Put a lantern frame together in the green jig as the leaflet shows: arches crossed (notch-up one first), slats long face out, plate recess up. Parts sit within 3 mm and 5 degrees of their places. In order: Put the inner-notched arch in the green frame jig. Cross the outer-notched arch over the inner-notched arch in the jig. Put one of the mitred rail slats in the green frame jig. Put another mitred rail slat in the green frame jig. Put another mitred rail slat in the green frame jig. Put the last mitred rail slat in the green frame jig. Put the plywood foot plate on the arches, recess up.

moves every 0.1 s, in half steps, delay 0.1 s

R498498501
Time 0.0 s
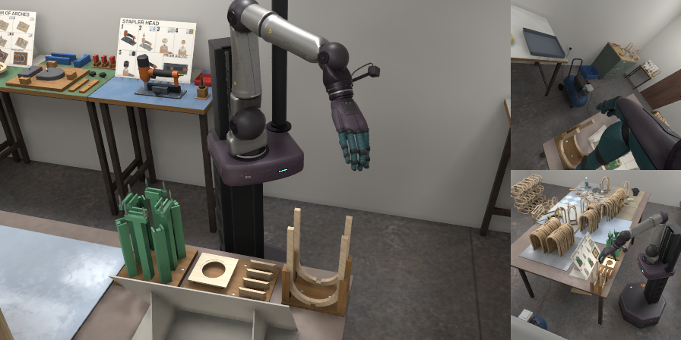C533 R557666519500600500531500405096t515488623i521606624m504606625r487607622l472604602e490607612

Rm500498500
Ri498500500m500481499r500489501l500498501
Ri496500500m500456485r500458494l502476507
Ri495500500m502446462r502437467l506446496
Rm502461457r503451448l507440468
Ri498500500m502484471l505464455
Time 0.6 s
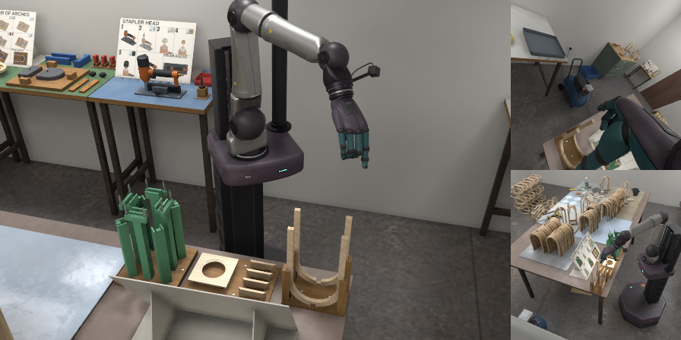C533 R557666519500600500531500405073t515488623i516604624m506547590r489542589l477548596e490607612

Rl501491466
Rm500499494l500501485
Rm500500495r500501495
R498496501l500500497
R498488501e500488500
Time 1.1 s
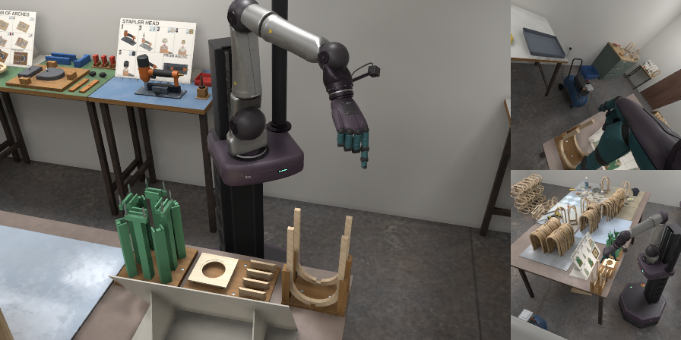C533 R557666519500600500531500405072t515488623i515606624m506544574r490540567l479539560e490607612

R498476501e500476500
R498460501e500460500
R498448501e500450500
R498434501e500444500
R498430501e500442500
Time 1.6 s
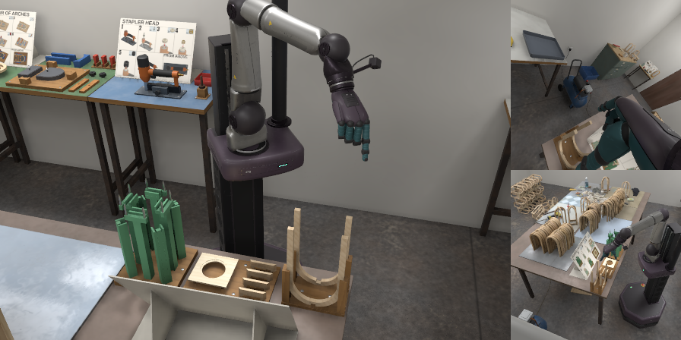C533 R557658519500600500531500405072t515488623i515606624m506544574r490540566l478539559e490599612

R496434501e500442500
R496440501e500442500
R498442501e500442500
R498442501e500442500
R498440501e500442500
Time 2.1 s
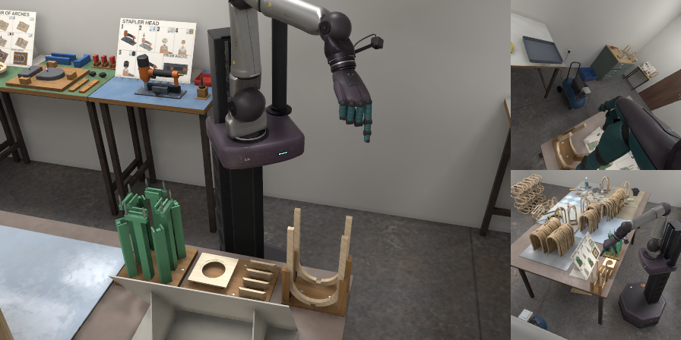C533 R557645519500600500531500405072t515488623i515606624m506544574r490540566l478539559e490588612

R498440501e500442500
R498440501e500442500
R498442501e500442500
R498440501e500442500
R498442501e500442500
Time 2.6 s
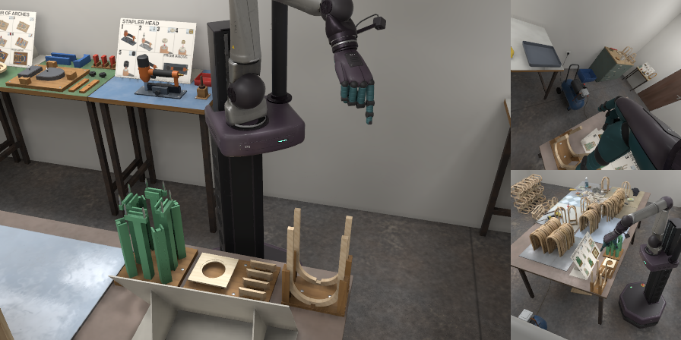C533 R557634519500600500531500405072t515488623i515606624m506544574r490540566l478539559e490576613

R498440501e500442500
R498442501e500442500
R498442501e500442500
R496446501e500442500
R496454501e501442498
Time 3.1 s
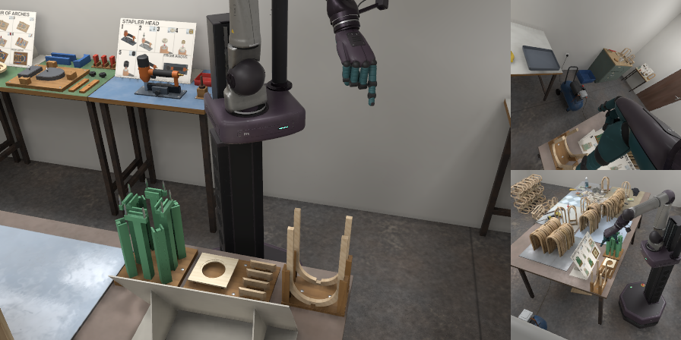C533 R557622519500600500531500405072t515488623i515606624m506544574r490540566l478539559e490564613

R496464501e501454498
hold
hold
hold
hold
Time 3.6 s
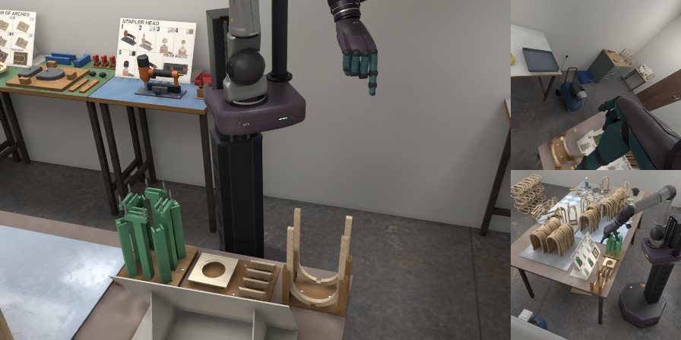C533 R557618519500600500531500405072t515488623i515606624m506544574r490540566l478539559e490559612

hold
B492499500
B477496500
B462494500
B454493500
B457494500
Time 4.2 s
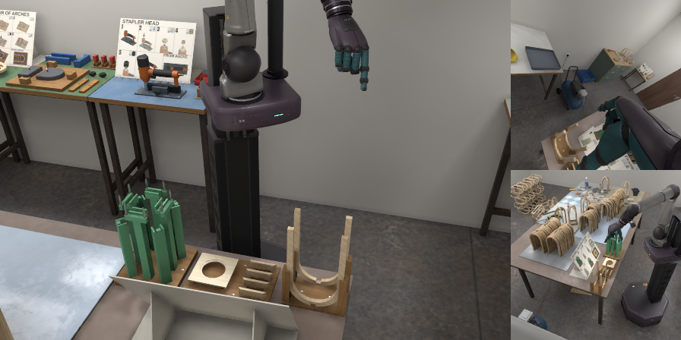C533 R550618531500600500531500405072t515488623i515606624m506544574r490540566l478539559e483559625

R501500496 B470495500
hold
hold
hold
hold
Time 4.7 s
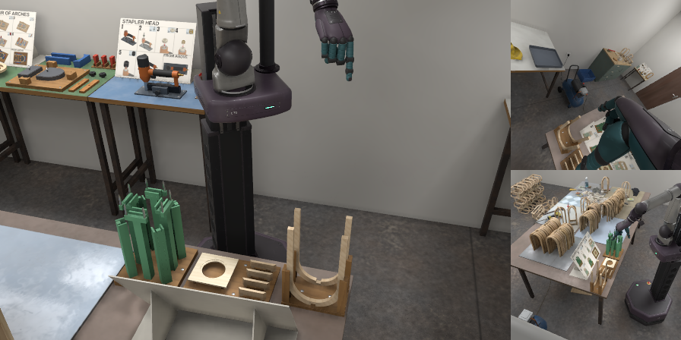C533 R548618537500600500530500405072t515488623i515606624m506544574r490540566l478539559e480559631

hold
hold
hold
hold
R491518495500504500500t500506502i500494502
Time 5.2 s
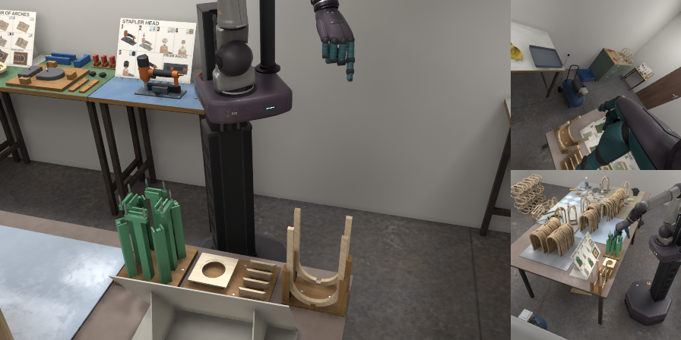C533 R548618537500600500531500405072t515488623i515606624m506544574r490540566l478539559e480559631

R484538489500510500500t500512502i500489502
R476564483500528500500t500511501i500488501
R470578479500546500500t500511500i500489500
R469586477500560500500t500509499i500490499
R467588477500570500500t500510500i500489500
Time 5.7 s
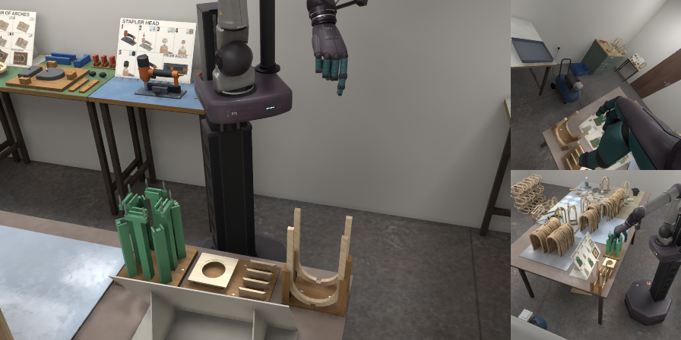C533 R544630534500600501510501400046t515504625i515588626m506544574r490540566l478539559e482559628

R469586477498574499500t500511500i500488500
R468584479498578499500t500511500i500488500
R468582479498578501500t500510500i500488500
R469582477499578502500t500509500i500495500
R469582477499578502500t500509500i500495500
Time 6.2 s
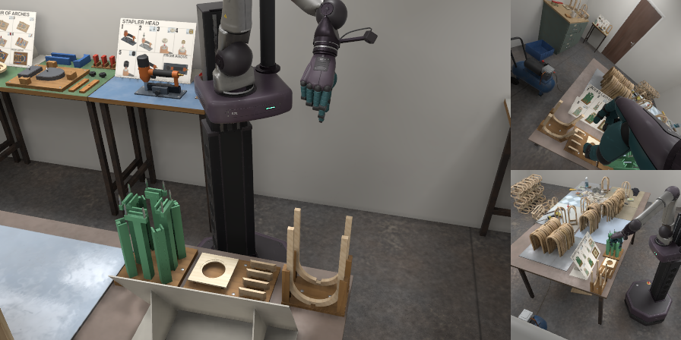C533 R538647529500600500459500409022t515520625i516571626m506543574r490540566l478539559e491561616

R469584477500578500500t500505499i500491498m500500499r500500499
R468584479498578499500t500503500i500497500m500500501r499500500
R468584479498578499500t501509498i501492498m500500499r500500499
R468582479500578500500t501518495i502484495m500500497r500500497l501501498
R468582479500578500500t499499500i499503500m500500501r500500501l501500500
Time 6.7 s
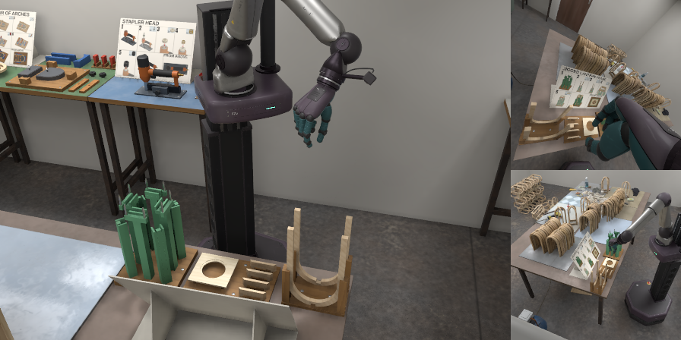C533 R532664524500600500417500444002t516534622i517558623m506543572r490540565l479539559e504568601

R468584479500578500500t499492502m500500502
R468584479500578500500i498511503r500500502
R470586479500576500500
R472586482500574500500
R474590482500572500500
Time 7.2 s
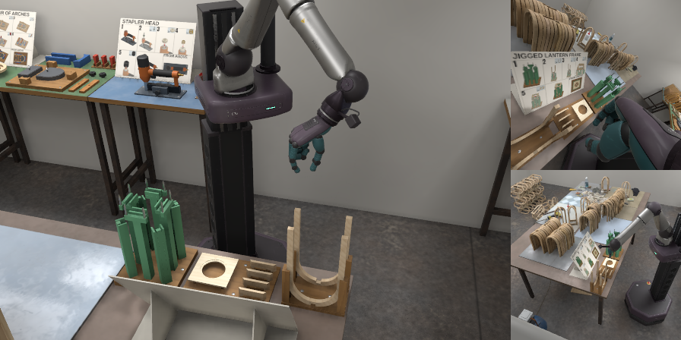C533 R527680520500600500401500489014t515526624i515567625m506543574r490540566l479539559e513578589

R477592485500564500500e521576425
R482584489500548500500
R487570494500530500500
R492544498
R496522501
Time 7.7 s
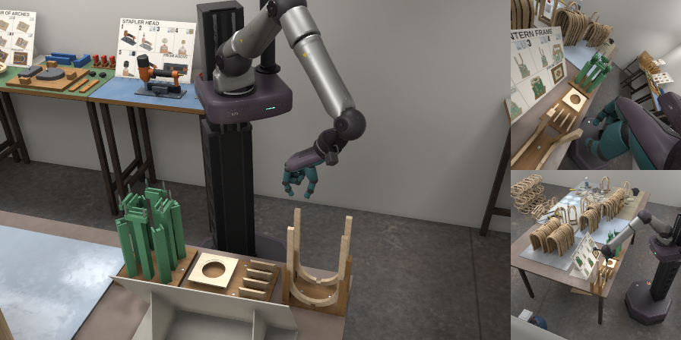C533 R524697517500600500404500526014t515526624i515567625m506543574r490540566l479539559e518592575

hold
hold
R498500501
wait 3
R495498503
hold
hold
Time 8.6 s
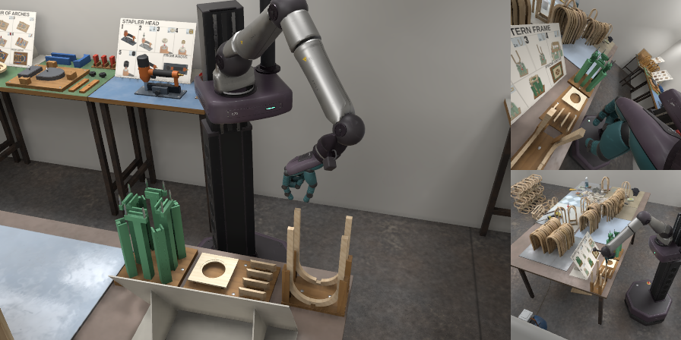C533 R524698517500600500404500527014t515526624i515567625m506543574r490540566l479539559e518593575

hold
hold
R496510493500502500500
R494522484
R494532484
R494536490
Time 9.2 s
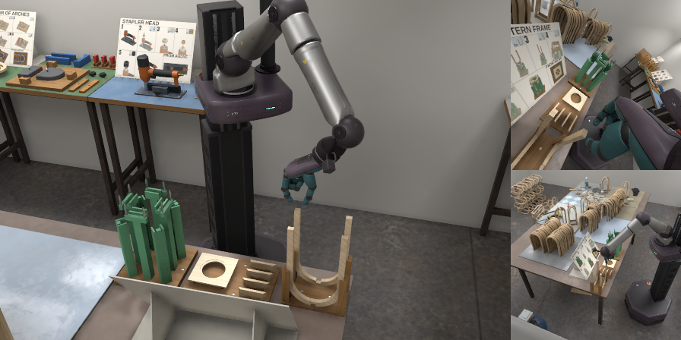C533 R523701515500600500404500528014t515526624i515567625m506543574r490540566l479539559e519596573

R497534497
R498532501
R498522499
R498512501
hold
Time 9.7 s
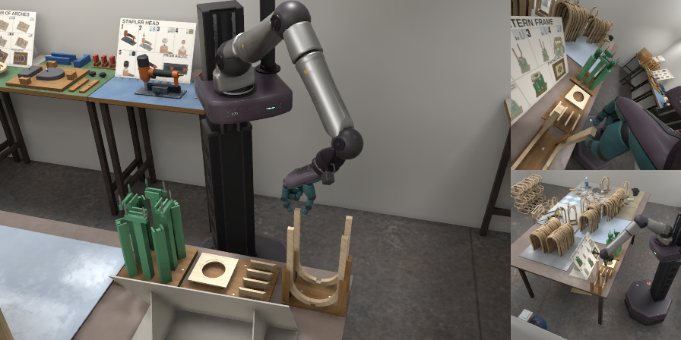C533 R523707515500600500404500528014t515526624i515567625m506543574r490540566l479539559e520599571

hold
hold
R499500502t500506500i500495500
R500504500
Rt500505500i501495500
R500504500t500505500i501495500
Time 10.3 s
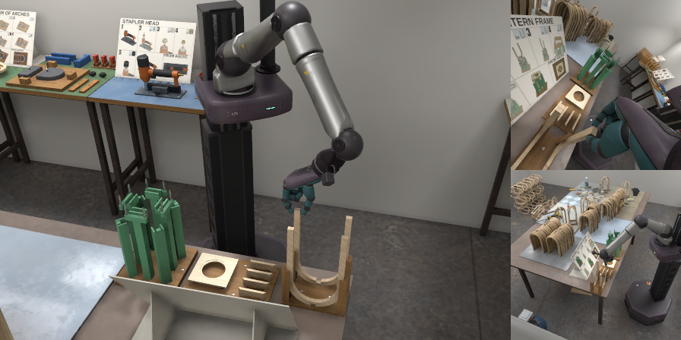C533 R523708515500600500404500528006t515531624i515562625m506543574r490540566l479539559e520600571

R498502501t500504500i501495500
R498502501t500501500i500499500
Rt501511496i501489496m500500498r500501498l500501499
R498496501t502522492i503478491m500500497r500500497l500500498
R498480501t503529487i505472486m500500497r500500497l501500497
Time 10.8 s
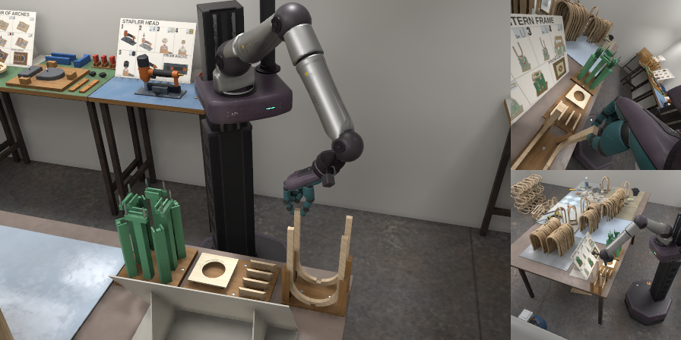C533 R523708515500600500404500528002t515534624i516560625m506544573r490540564l479539558e520600570

R498456501t503528488i505473487m500500497r500500497l501500497
R498420501t503529487i505473487m500500497r500500497
R498388501m500500497r500500497l500500498e476448529
R498360501i504472487m500500497r500500497l500500498e470438535
R496342501
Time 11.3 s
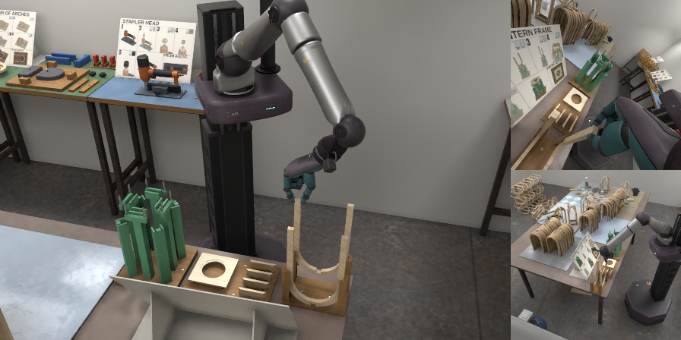C533 R523692515500600500404500528002t515535624i517559625m506544568r490540560l479539554e517592575

R487332501m500500497r500501497l500501498
R472332503
R443344505t505528488m500500497l500501498
R411360507502502501500
R379386509t506528488m500501498r499501499l500501499
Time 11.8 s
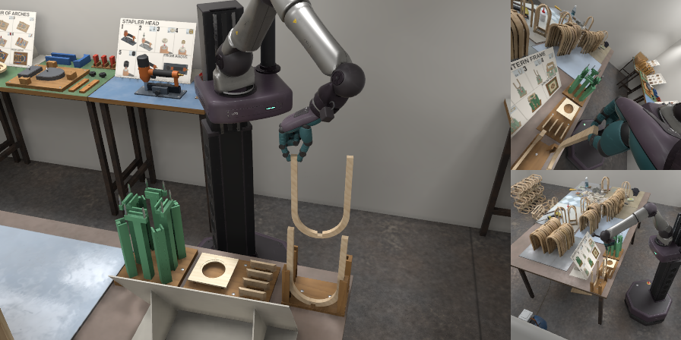C533 R517660515500600500404500528001t514535624i517559625m506544564r490541557l478541552e509578585

R358408511502500501500
R345426512500494500500
R337436512500488500500r500502499l500501500
R335440513500476500500
R335440513500464500500
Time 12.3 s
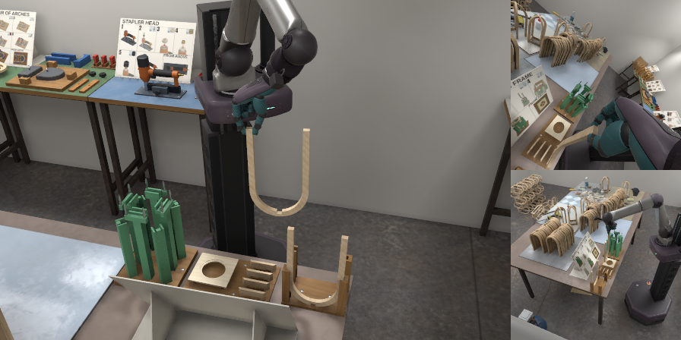C533 R487645516500600500403500523002t514535624i517559625m506545563r490543556l478542551e496568596

R337440514500456500500
R337440514500452500500
R335446513499452502500
R332454514498452501500
R330464516498452501500t506528487
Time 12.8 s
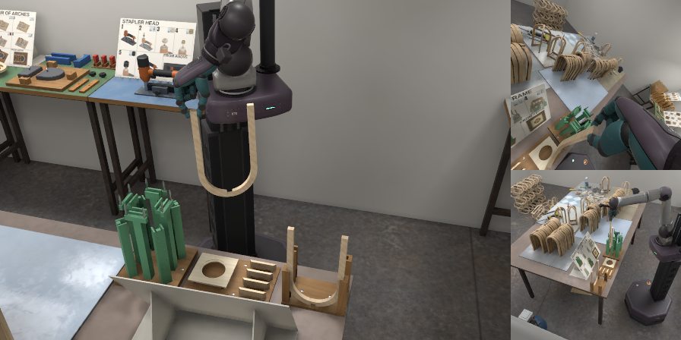C533 R454634518500600501400500491002t514535624i517559625m506545563r490543556l478542551e484562610

R329474518498452499500
R327484517498452501500
R329492518498452501500
R334506517498460501500
R348518517498468501500
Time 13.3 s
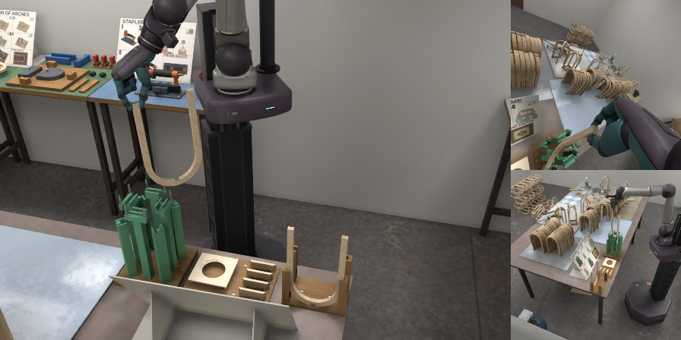C533 R420631521500600501409501459002t515535624i517559626m506545563r490543556l478542551e478561614

R385534512
R425544509e471508476
R464538505
Rt506528488
hold
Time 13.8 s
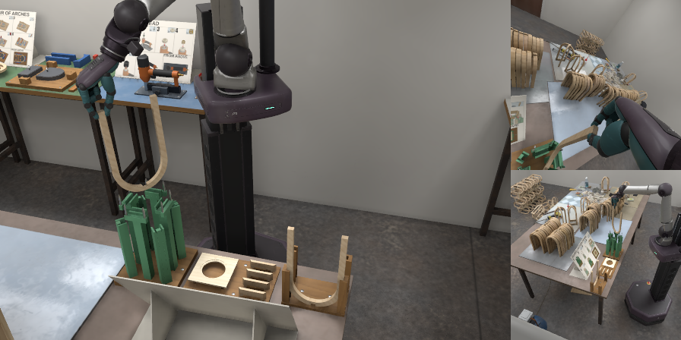C533 R404637522500600500412500452002t516535624i517559626m506545563r490543556l478542551e473562610

hold
hold
hold
hold
hold
